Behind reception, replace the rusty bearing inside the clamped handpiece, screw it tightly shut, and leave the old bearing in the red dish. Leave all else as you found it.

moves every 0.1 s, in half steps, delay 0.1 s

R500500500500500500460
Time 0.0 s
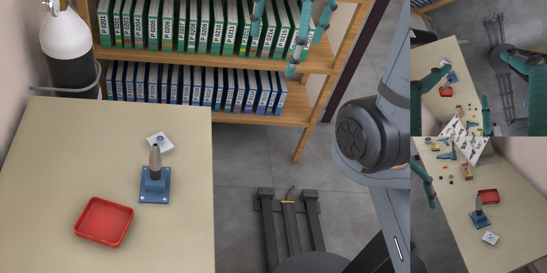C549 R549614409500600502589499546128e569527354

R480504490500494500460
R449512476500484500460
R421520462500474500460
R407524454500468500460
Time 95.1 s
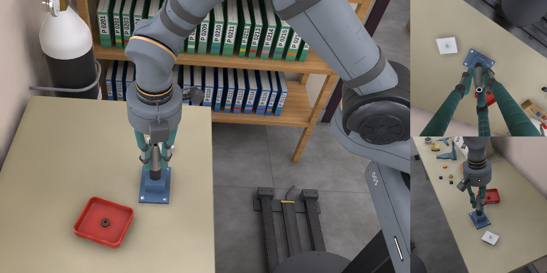C549 R488670378500600500593500463026e523550370

R497500497500568500500
R497500497500568500500
R497500497500568500500
R497498497500566500500
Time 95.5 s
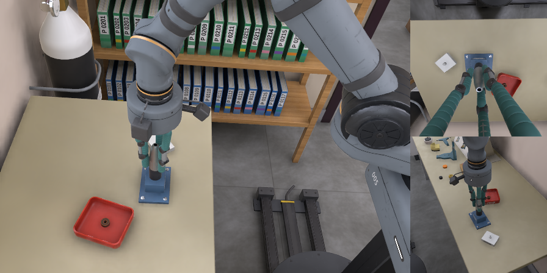C549 R488670378500600500562500422026e523550369

R497498497500566500500
R497498497500568500500
R497498497500568500500
R497498497500568500500
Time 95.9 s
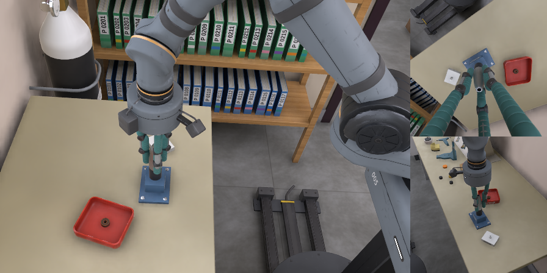C549 R488670378500600500515500401026e523549369

R497498497500568500500
R497498497500568500500
R496498499500568500500
R496498499500568500500
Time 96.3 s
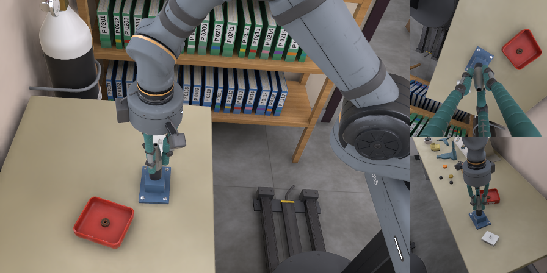C549 R488670378500600499470499405026e523550367

R496498499501568499500
R500500500500486500500
hold
hold
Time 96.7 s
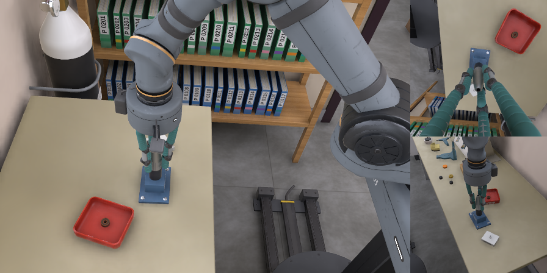C549 R488670377500600500444500417027e522550367

hold
hold
R500500500499510501500
R500500500499518501500
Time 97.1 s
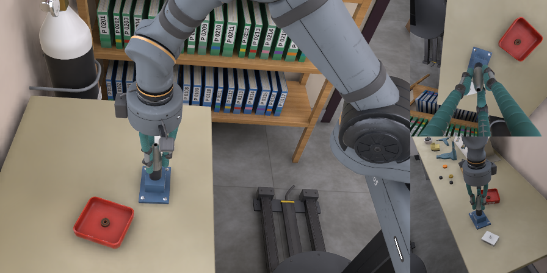C549 R488670378500600500450500413027e522550367

R500500500499520499500
R500500500499520499500
R500500500499522501500
R500500500500522500500
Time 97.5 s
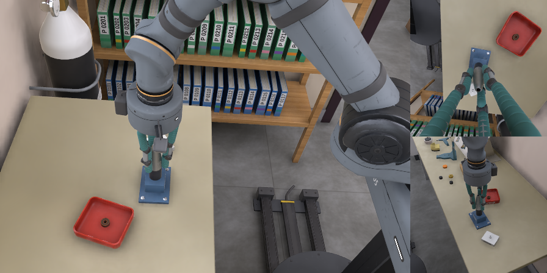C549 R488670378500600500438500421027e522550366

R500500500499520499500
R500500500500524500500
R500500500500518500500
hold
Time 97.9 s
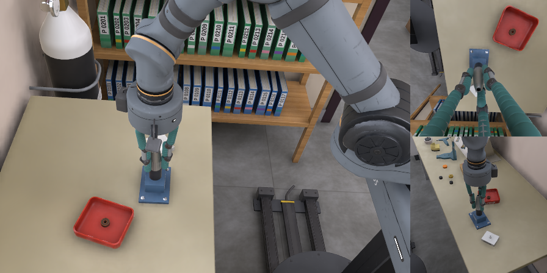C549 R488670378499600500429499430027e523550366

hold
R500500500499506499512
hold
hold
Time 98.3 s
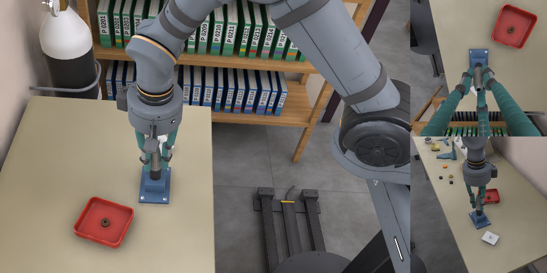C549 R488670378499600500426499432027e522550366

hold
hold
hold
R500492500500500500515
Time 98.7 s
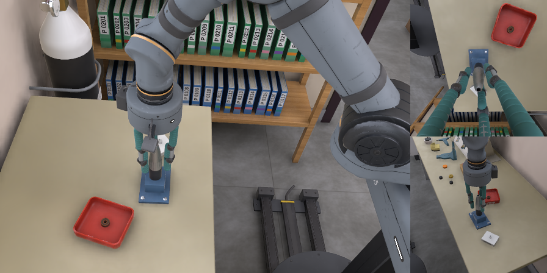C549 R488670378500600499425499433038e522550366

R500474500
R501458501
R500448500
R500446500
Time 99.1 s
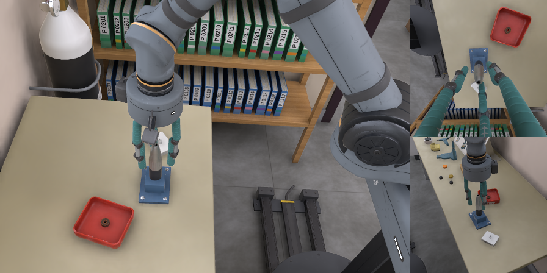C549 R488663378500600499425499433053e525547365

R500444500
R499438501502500504500
R499428501503500511500
R499422501507500517500
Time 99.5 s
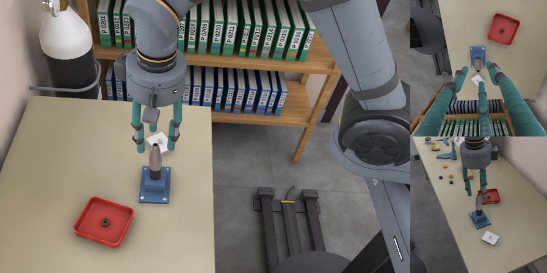C549 R487649378497600500425498433053e532541363

R497424500508500518500
R497432500507500519500
R496442502507500519500
R497452503508500521500
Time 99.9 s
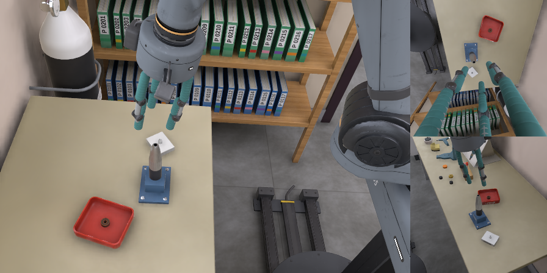C549 R487635378483598505426491433053e547532357

R497464500508500521500
R497474500507500519500
R496482502507500519500
R496490502505500515500
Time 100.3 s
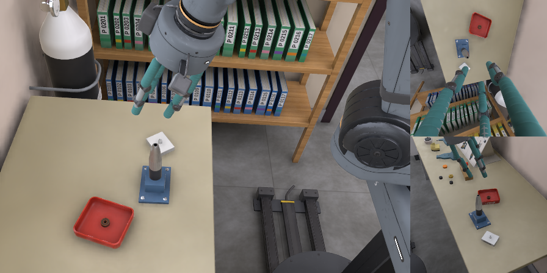C549 R486626378466593511429482432053e558528353

hold
R500500500501500501500
hold
hold
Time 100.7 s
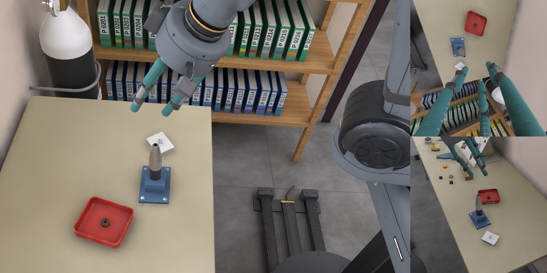C549 R486625378461591513430480432053e562527351

hold
hold
hold
hold
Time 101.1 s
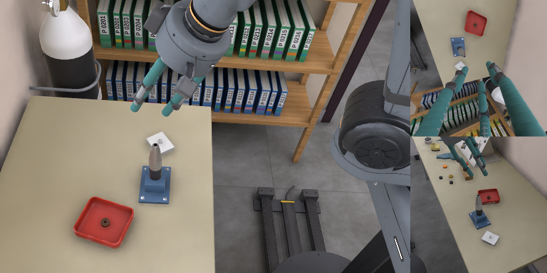C549 R486625378461591513430480432053e562527351

hold
hold
hold
hold
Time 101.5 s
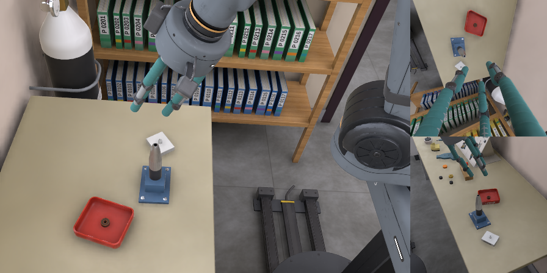C549 R486625378461591513430480432053e562527351

done
